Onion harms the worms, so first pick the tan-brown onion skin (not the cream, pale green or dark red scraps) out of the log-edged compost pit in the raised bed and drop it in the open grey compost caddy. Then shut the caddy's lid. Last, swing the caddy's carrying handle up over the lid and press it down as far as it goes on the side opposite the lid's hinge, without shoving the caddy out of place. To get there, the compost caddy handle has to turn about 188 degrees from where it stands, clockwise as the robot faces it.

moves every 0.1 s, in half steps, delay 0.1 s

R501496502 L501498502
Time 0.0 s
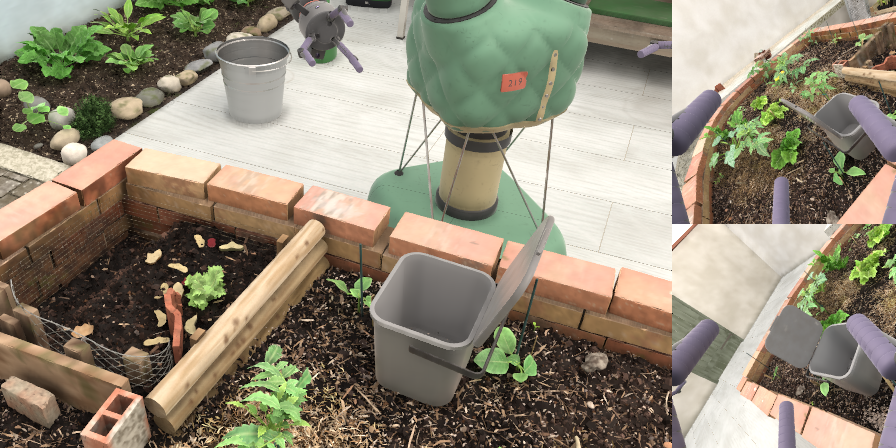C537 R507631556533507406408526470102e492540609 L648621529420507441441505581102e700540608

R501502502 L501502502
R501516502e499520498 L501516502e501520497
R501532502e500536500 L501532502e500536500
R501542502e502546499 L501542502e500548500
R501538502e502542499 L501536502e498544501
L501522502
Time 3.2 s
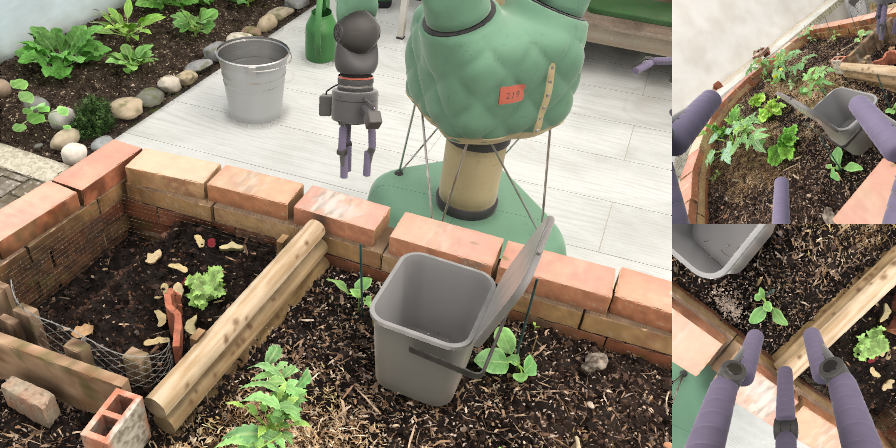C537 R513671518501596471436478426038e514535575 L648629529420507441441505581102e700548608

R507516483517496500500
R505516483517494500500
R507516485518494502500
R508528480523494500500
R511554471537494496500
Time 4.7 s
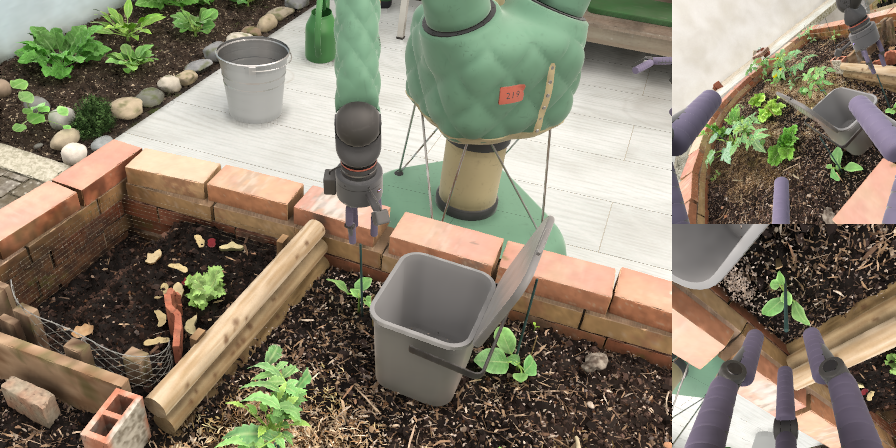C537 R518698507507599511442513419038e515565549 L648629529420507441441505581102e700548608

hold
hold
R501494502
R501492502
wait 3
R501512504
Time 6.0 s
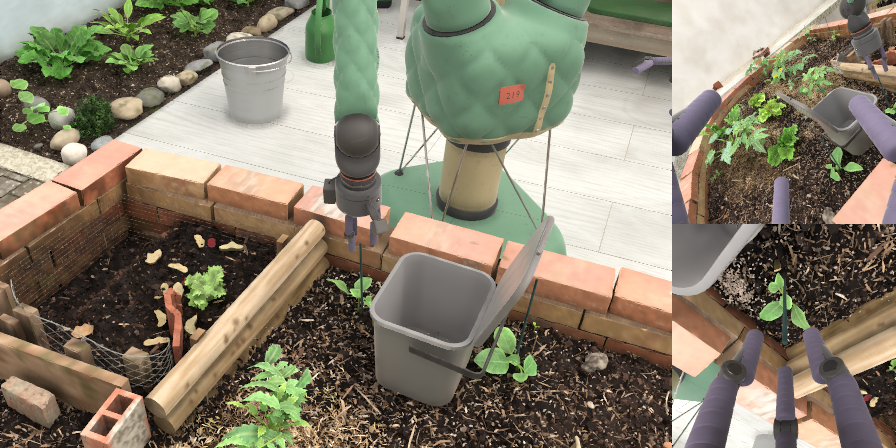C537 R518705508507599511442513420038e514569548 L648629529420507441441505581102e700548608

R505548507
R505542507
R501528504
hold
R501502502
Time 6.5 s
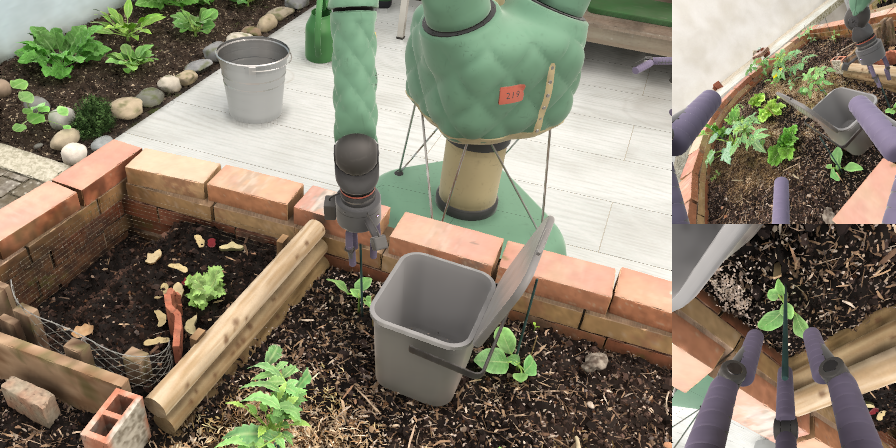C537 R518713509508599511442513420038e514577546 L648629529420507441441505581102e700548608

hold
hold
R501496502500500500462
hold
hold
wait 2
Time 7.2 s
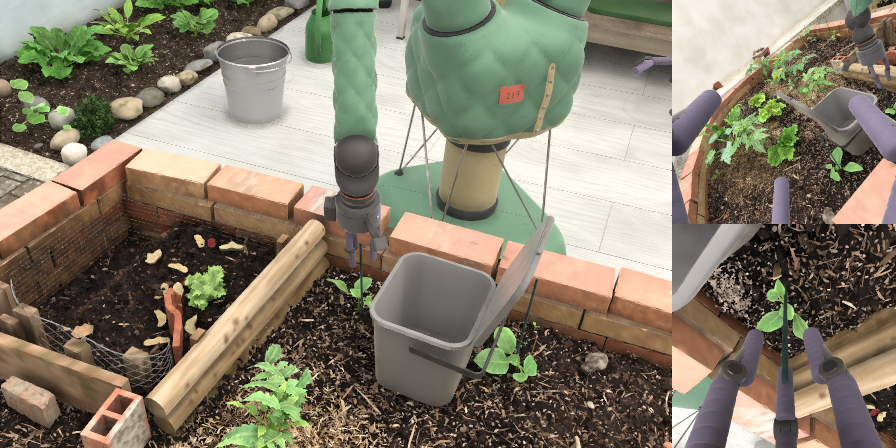C537 R518714509508599511442513420034e514577546 L648629529420507441441505581102e700548608

hold
hold
hold
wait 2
R501494502
R500484500
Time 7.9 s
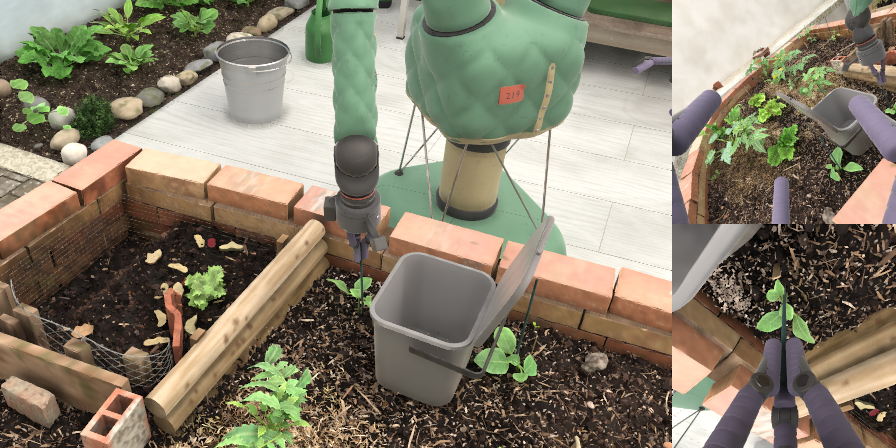C537 R518714509507599511442513420006e514577546 L648629529420507441441505581102e700548608

R499470498
R497446497
R495426493
R495412491
R494404489
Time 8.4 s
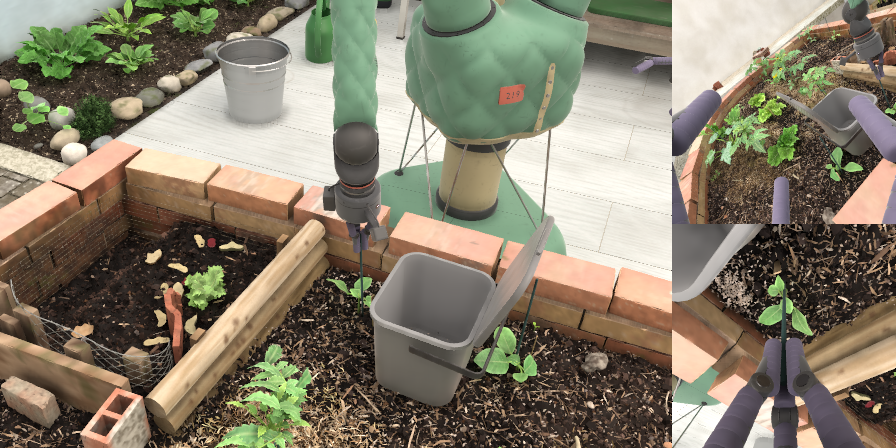C537 R518706508507599511442513420006e514572547 L648629529420507441441505581102e700548608

R494394489496498501500
R494382487492498503500
R491368486487498505500
R490358484483498506500
R490352482481498507500
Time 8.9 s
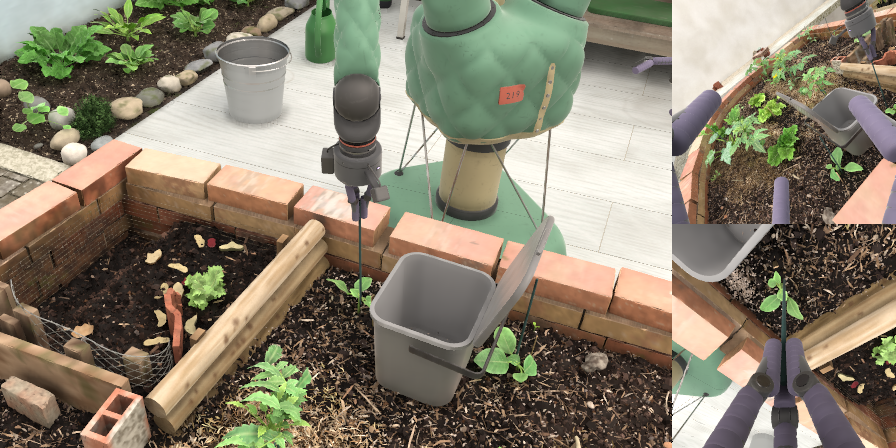C537 R516684505505600506443508418006e515556554 L648629529420507441441505581102e700548608

R488350483478500510500
R475352483477504512500
R459360485474508517500
R421384491476516521500
R386416501476524523500
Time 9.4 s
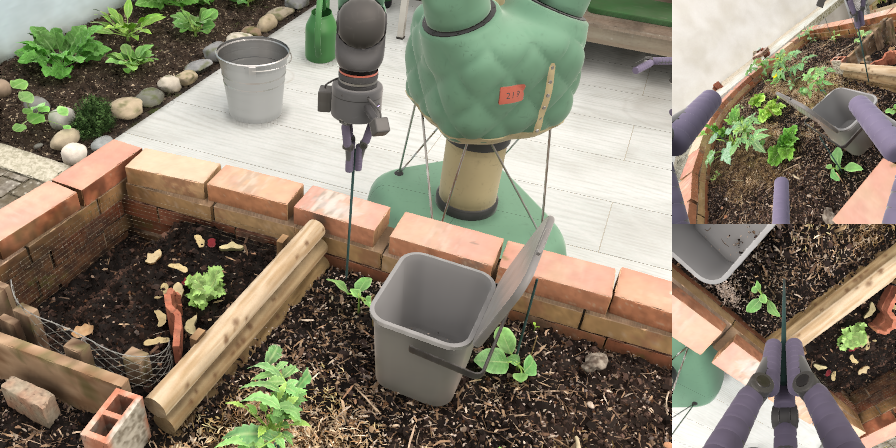C537 R511656502497599490441490420006e519535569 L648629529420507441441505581102e700548608

R355452508481530524500
R338478514483534525500
R330492517483536525500
R326498518483536525500
R324500518483534525500
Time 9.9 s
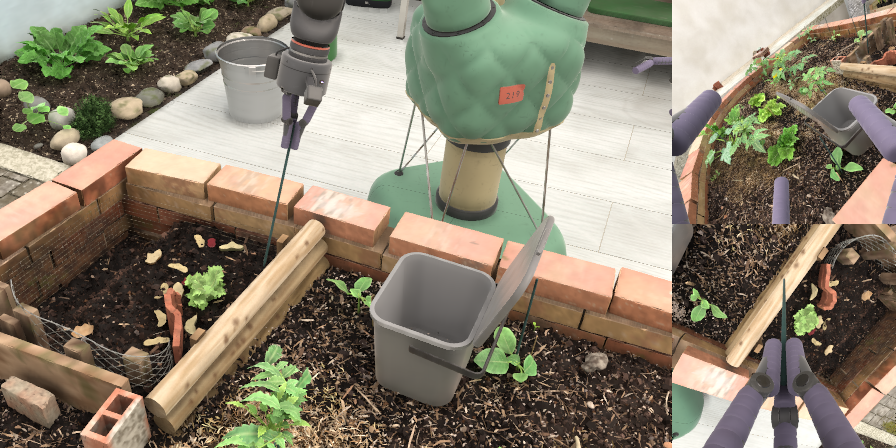C537 R485648503480596481430472434006e515531577 L648629529420507441441505581102e700548608

R324502518483534525500
R324502518481532526500
R326504518481530526500
R331510518483528523500
R339522518486524520500
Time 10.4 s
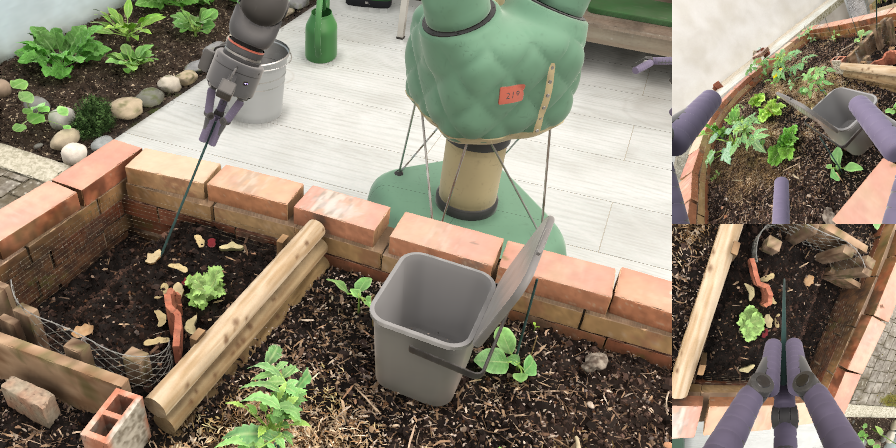C537 R447649507459588476423452457006e506537578 L648629529420507441441505581102e700548608

R357542514488520515500
R381564510491516511500
R412584507494512508500
R437596503498508505500
R460600501501506502500
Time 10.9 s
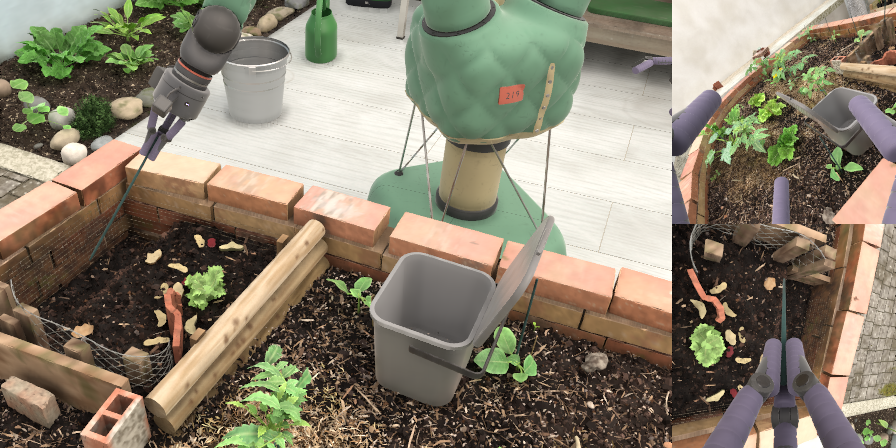C537 R422661509449583477423444470006e496551575 L648629529420507441441505581102e700548608

R477600500502504499500
R487600498504502499500
R489600498504502499500
R490598497504502499500
R491596499
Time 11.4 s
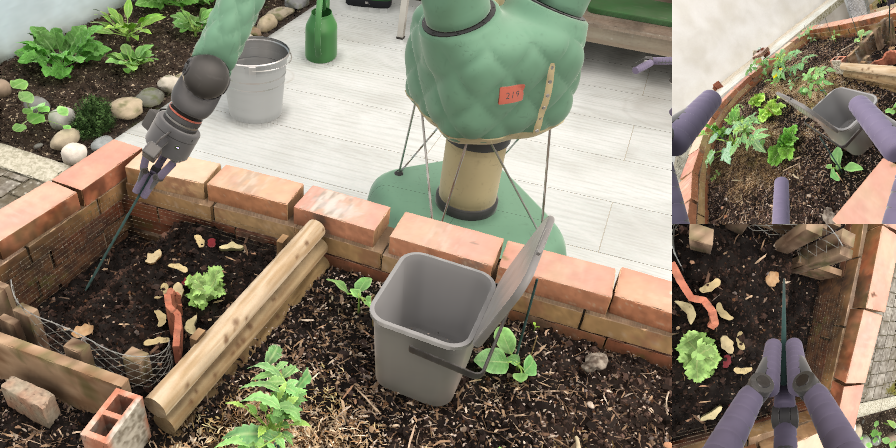C537 R418679509448583480422445471006e490568569 L648629529420507441441505581102e700548608

R493584498502502499500
R494566500
R496540499
R498520501
hold
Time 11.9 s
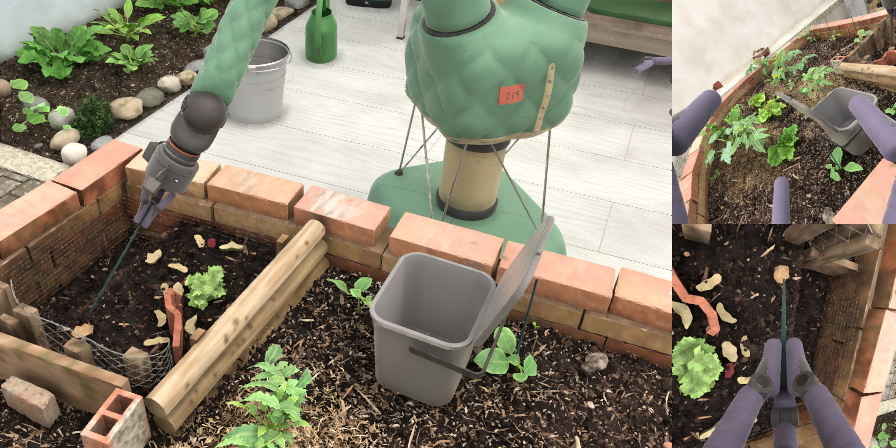C537 R416696508449584482421446471006e488582566 L648629529420507441441505581102e700548608

hold
hold
hold
R493506498
R485516493
R480526490
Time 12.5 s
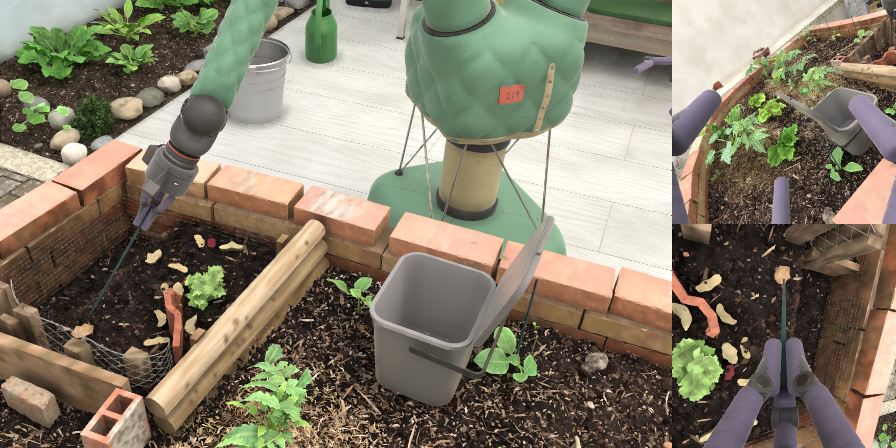C537 R415697508449584482421446471006e488584566 L648629529420507441441505581102e700548608

R480528490
R485526494
R494524500
R501518502
R503512503
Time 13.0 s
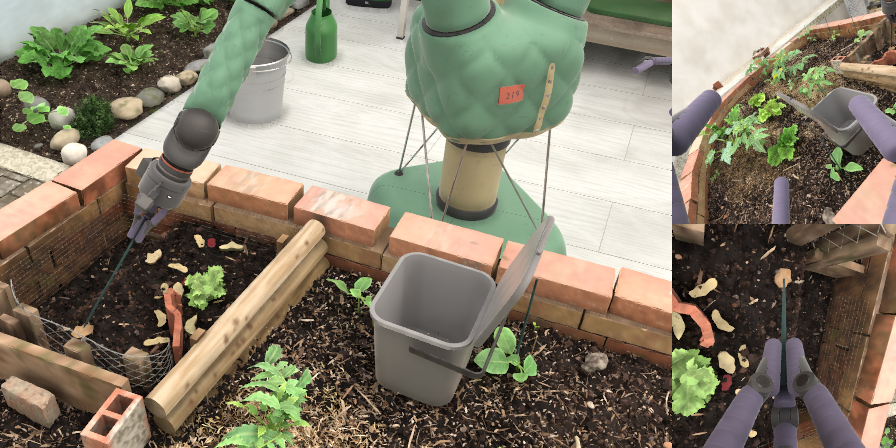C537 R412703506449584482421446471006e487592565 L648629529420507441441505581102e700548608

R505506502
hold
hold
R503502503
hold
hold
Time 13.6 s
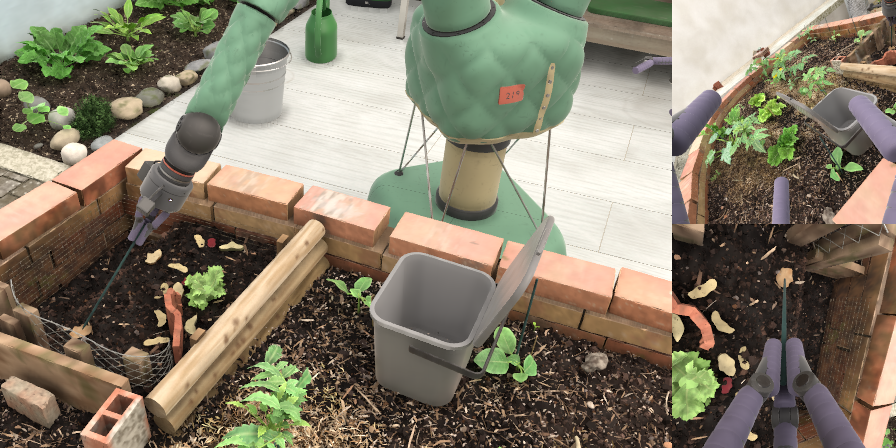C537 R412704506448583481422445471006e487594565 L648629529420507441441505581102e700548608

R508500510
R510500516
R515498526501502496500
R519496538501504496500
R523494547501506496500
R523492553501506496500
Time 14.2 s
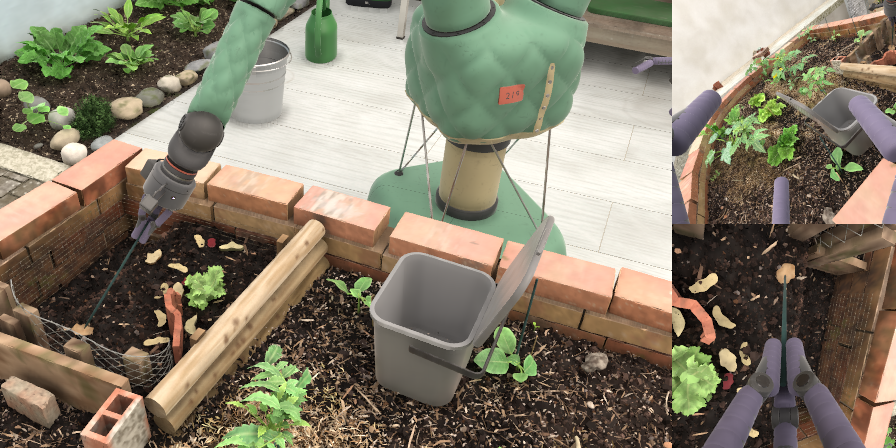C537 R414705509449584482421446472006e487591566 L648629529420507441441505581102e700548608

R523492555501506497500
R524492557501506497500
R525492559501506497500
R523492560501506497500
R523492560501506497500
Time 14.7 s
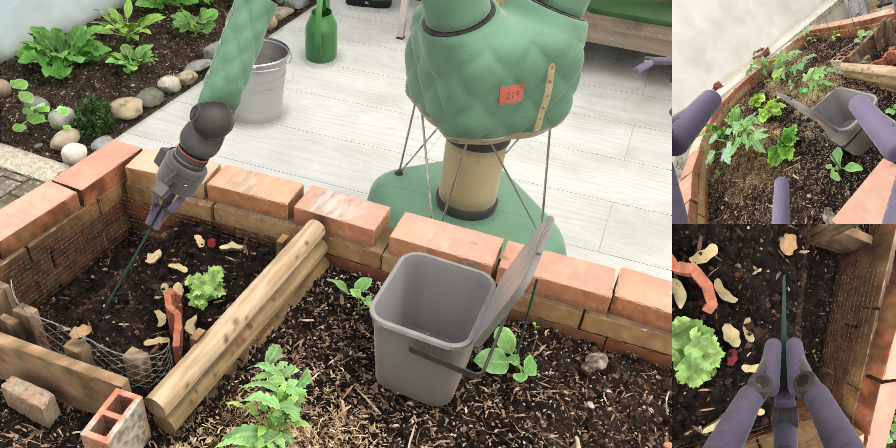C537 R418704518450585484419447474006e486584569 L648629529420507441441505581102e700548608

R525494559501506497500
R524494557
R525494559501506496500
R523494560
R523494560501506496500
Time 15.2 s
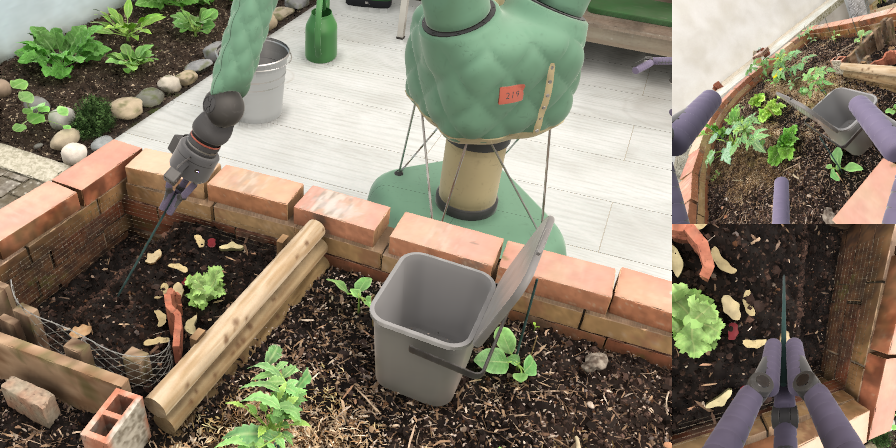C537 R423703531451586487417449478006e486578574 L648629529420507441441505581102e700548608

R523494560499506498500
R522492558501506497500
R522494556501506497500
R519494548
R516496539499504498500
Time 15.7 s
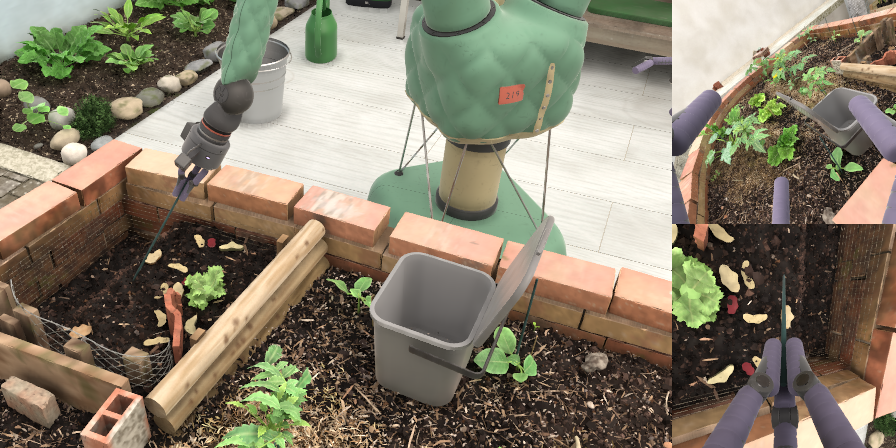C537 R427703542452587489415451481006e487573579 L648629529420507441441505581102e700548608

R510494530
R507496519
hold
R504496505502500499500
hold
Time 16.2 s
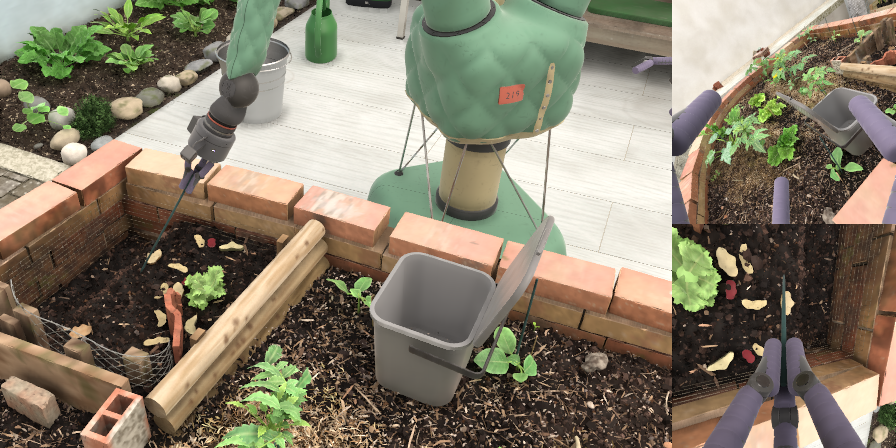C537 R429703548453587489414451482006e487571581 L648629529420507441441505581102e700548608

R501496502
hold
hold
R495474487
R488452470
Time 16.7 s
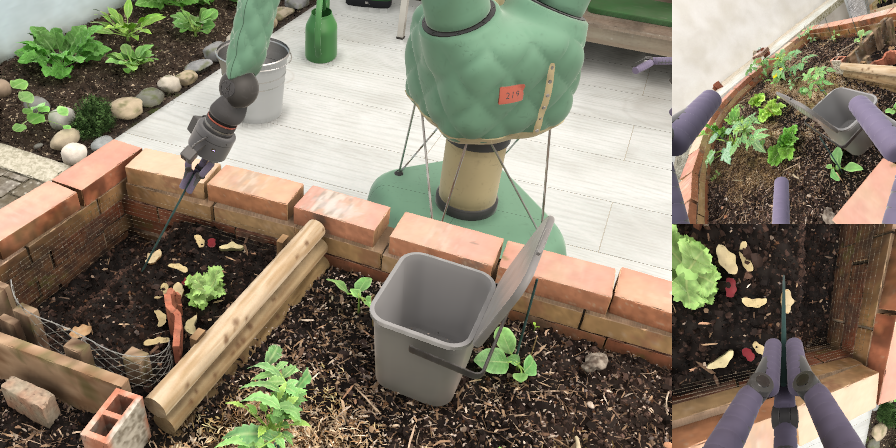C537 R429703548453588490414452482006e487571581 L648629529420507441441505581102e700548608

R475442441499498503500
R466452419499494503500
R456470397498490505500
R452484385498488505500
R450494380498486505500
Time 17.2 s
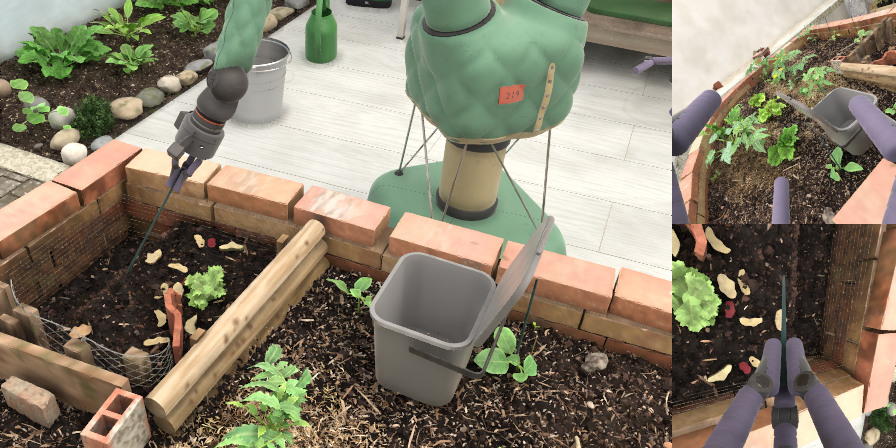C537 R424695536452587489415451480006e487568577 L648629529420507441441505581102e700548608

R449496378496486508500
R448500380496486508500
R451504388496488508500
R462516414498490505500
R476530443
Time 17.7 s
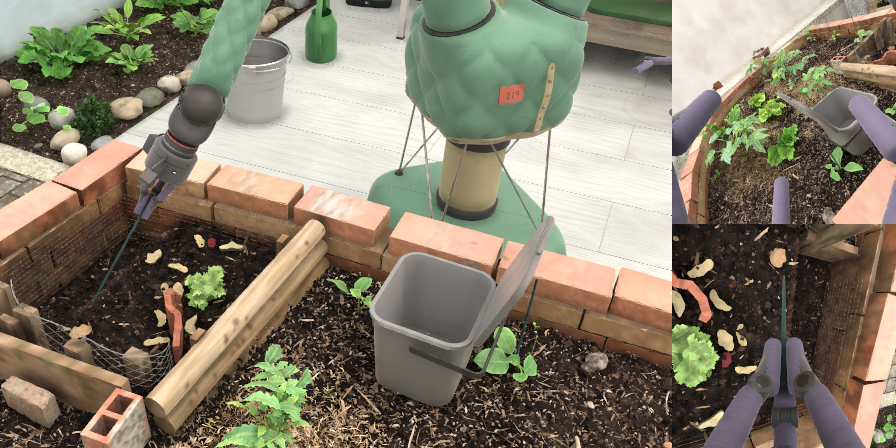C537 R415695515450585484419447474006e487582568 L648629529420507441441505581102e700548608

R488538470
R494540489
R499534498
R501526502
R505518502
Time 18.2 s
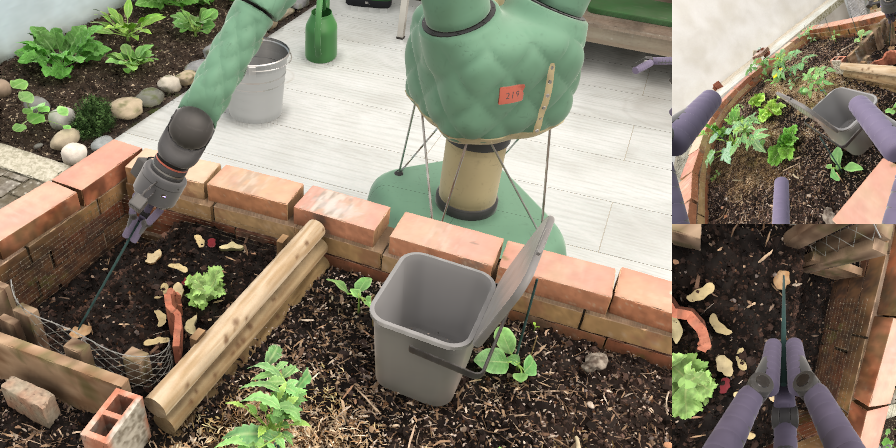C537 R410702505449584481421446472006e487594565 L648629529420507441441505581102e700548608

R505512502
R508508504
hold
hold
hold
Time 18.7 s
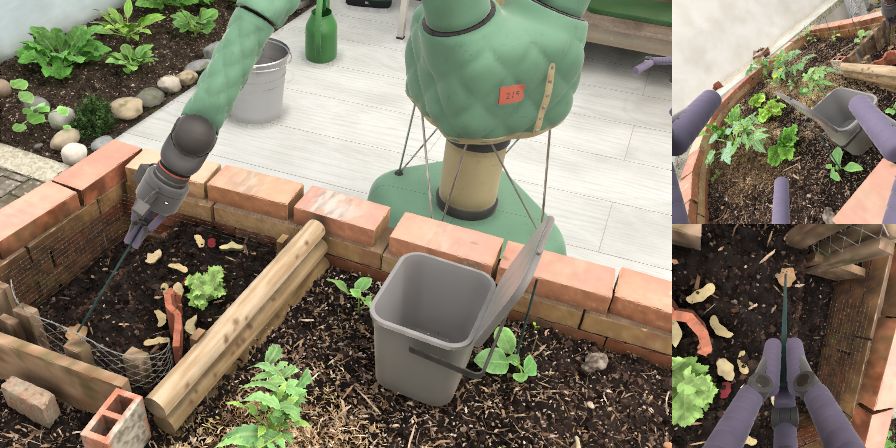C537 R411705505448583481421445472006e487597565 L648629529420507441441505581102e700548608

hold
R505502509
R507502514
R509502520
R513502525
R516498528501502497500
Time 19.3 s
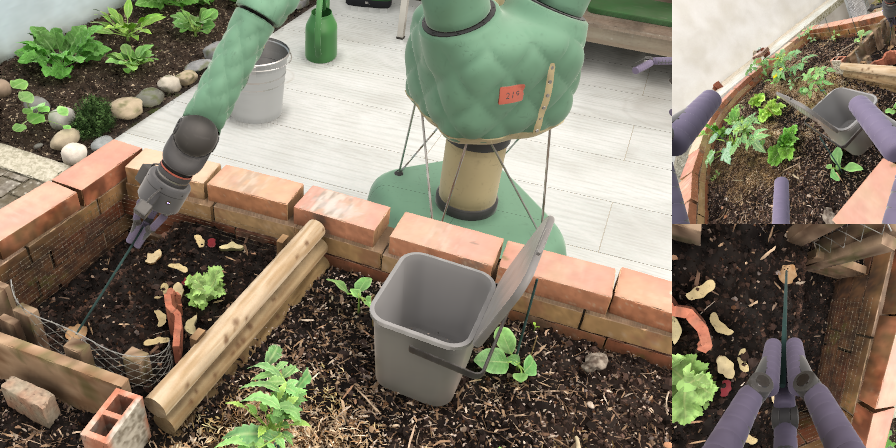C537 R411706506448583481421445472006e487596565 L648629529420507441441505581102e700548608

R517496532
R517494532501504497500
R516494533501504496500
R514494529
R510494524501504497500
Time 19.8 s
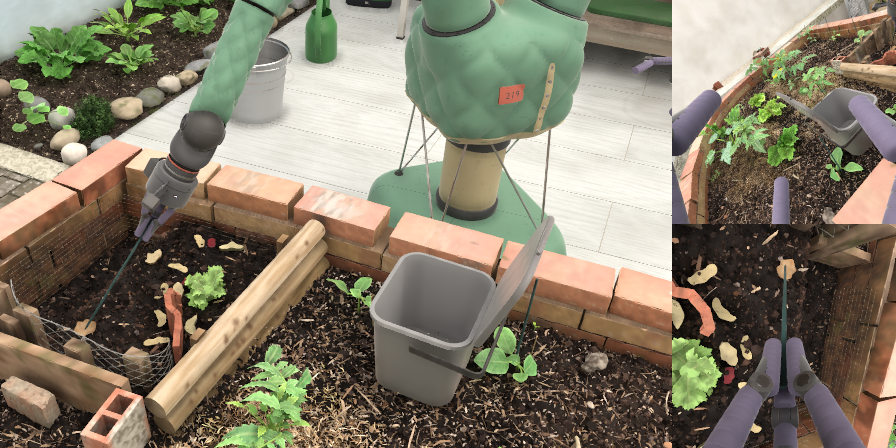C537 R414706512449584482420446473006e486591567 L648629529420507441441505581102e700548608

R508496516
hold
hold
hold
hold
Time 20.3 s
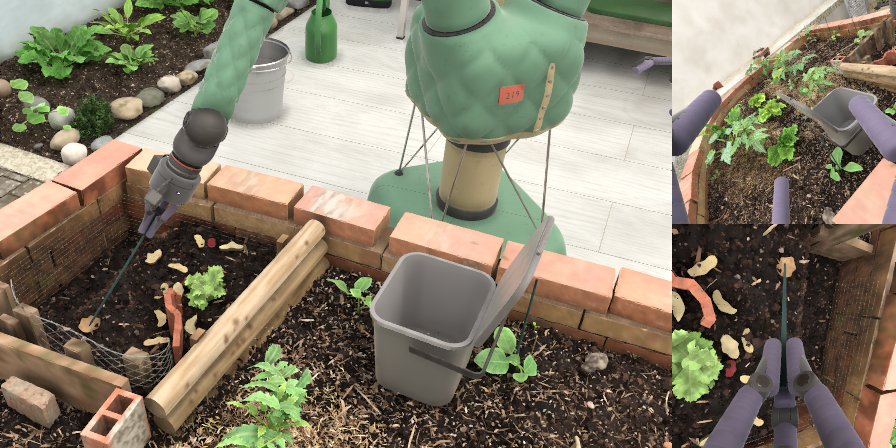C537 R415706514450585483419447474006e486589567 L648629529420507441441505581102e700548608

hold
hold
R503496503
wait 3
R505494509
R508494516
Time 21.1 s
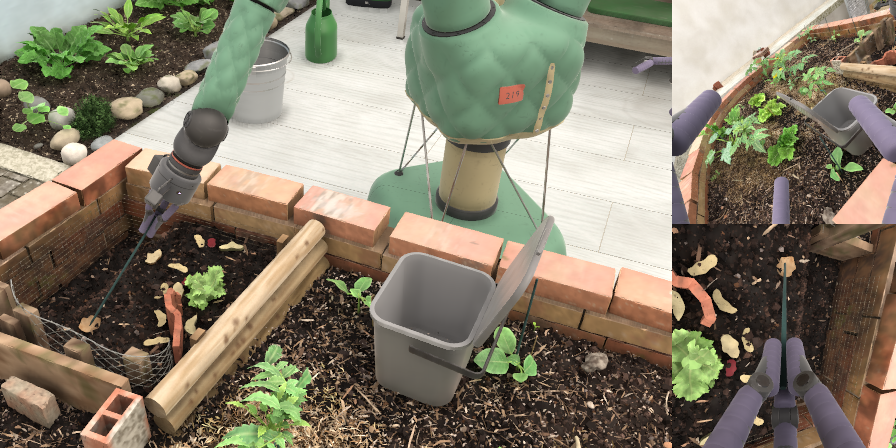C537 R416706514450585483419447474006e486589567 L648629529420507441441505581102e700548608

R509494526499502498500
R512494536
R517496543501504497500
R518494547501504497500
R521494548
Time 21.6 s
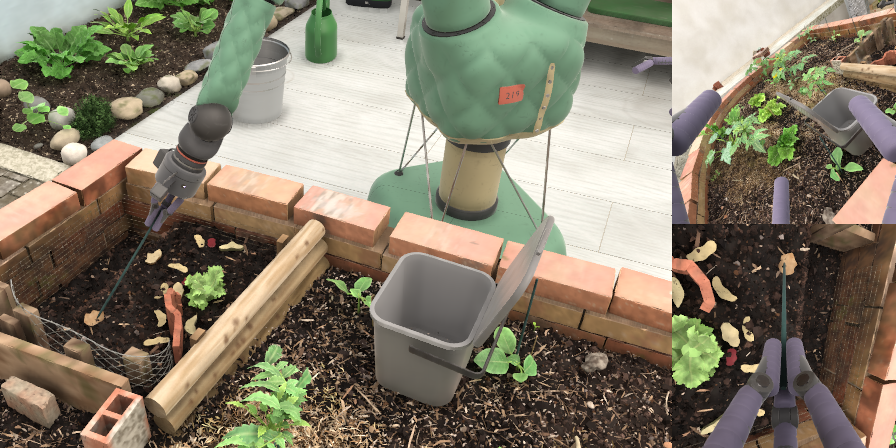C537 R418706520450585484418448475006e486586569 L648629529420507441441505581102e700548608

R522494552499504498500
R520494552499504498500
R520494552501506497500
R520494552
R520494552501504497500
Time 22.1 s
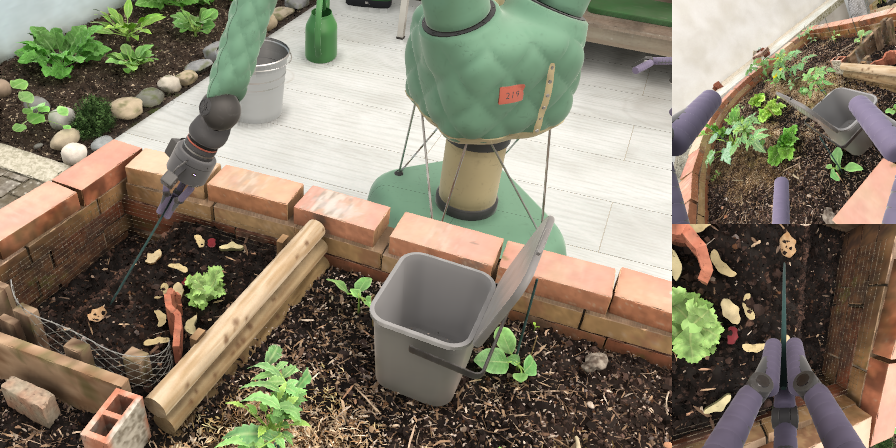C537 R421705530451586486417449477006e486581573 L648629529420507441441505581102e700548608

R520494552501504497500
R520494552499506498500
R520496552
R520496552501504497500
R520494550501504497500
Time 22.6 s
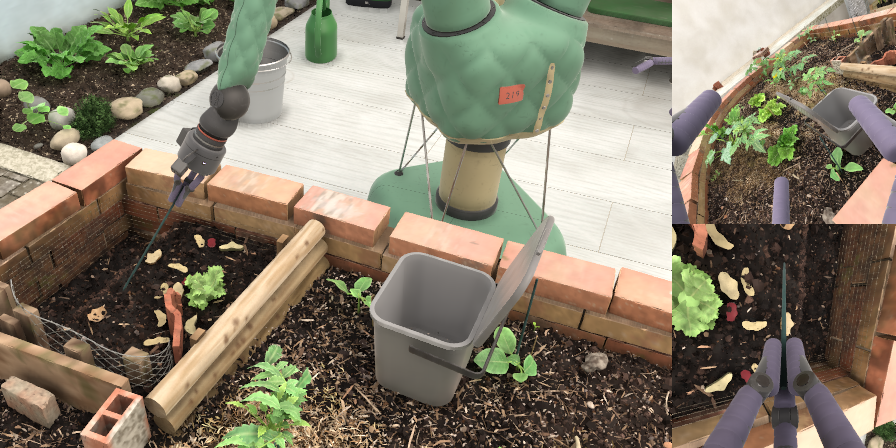C537 R425705540452587488416450480006e486576577 L648629529420507441441505581102e700548608

R520494550501504497500
R517494549501506497500
R516496545
R514496535
R512496528500502500500
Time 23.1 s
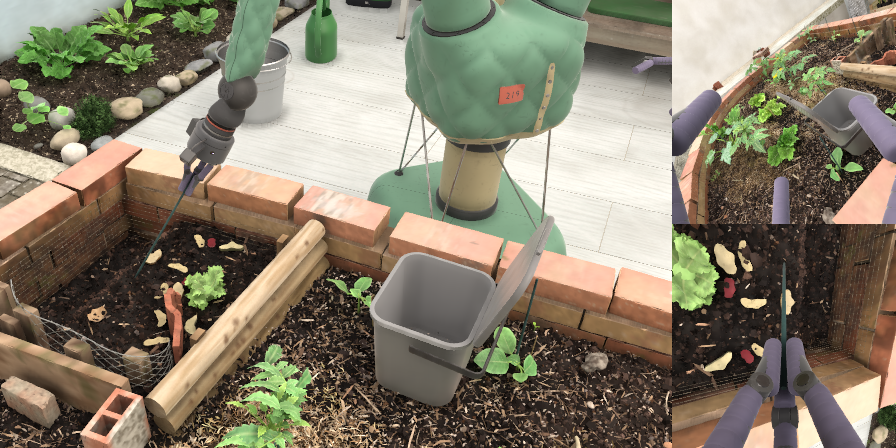C537 R429704549453588490414452482006e487573581 L648629529420507441441505581102e700548608

hold
hold
hold
hold
R494476487
R485458469
